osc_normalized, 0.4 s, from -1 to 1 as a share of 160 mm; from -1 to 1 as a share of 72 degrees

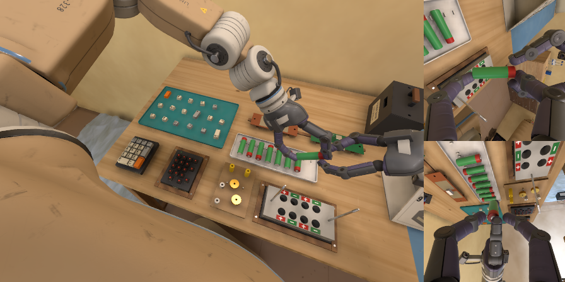R 386 -54 178, 1 64 -77, -100 1 0, 25, tips 0 -21 146, 0 20 146. L 382 -23 156, -1 -76 -64, 0 -64 76, 59, tips 0 38 146, 0 -38 146. Base. Head 35 56. Camera 84 41 521, 46 32 -83, 57 -82 0

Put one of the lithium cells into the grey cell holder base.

[0.000, 0.028, -0.032, 0.000, 0.002, 0.002, 0.80, 0.000, 0.015, 0.000, 0.000, -0.034, 0.000, 0.000, 0.000, 0.000, 0.000, 0.000, 0.000, 0.30, 0.000, 0.000, 0.000, 0.000, 0.000, 0.000, 0.000, 0.000, 0.000, 0.000, 0.000]
